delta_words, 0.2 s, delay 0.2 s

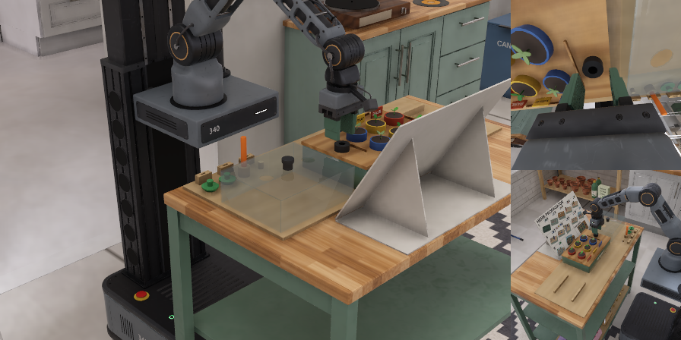R 189 707 1674, 0 100 0, -73 0 -69, 42. Camera 833, 0 43 90, 100 1 0

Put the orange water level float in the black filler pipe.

R left 77 up 14 away 2 close 12
